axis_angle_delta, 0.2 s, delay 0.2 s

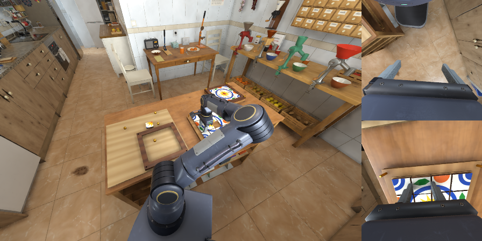R -59 -613 47, 0 0 -100, 54 -84 0, 48. L 405 183 324, 0 0 -100, 0 100 0, 110. Base. Head -79 47. Camera -14 -80 667, 13 -67 -73, -98 -20 0

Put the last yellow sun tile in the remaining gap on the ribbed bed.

right position: 0.0 0.0 0.0; rotation: 0.81 -0.58 -0.08 0.2; gripper: 6.3
left position: 0.0 0.0 0.0
base: 0.0 0.0 0.0
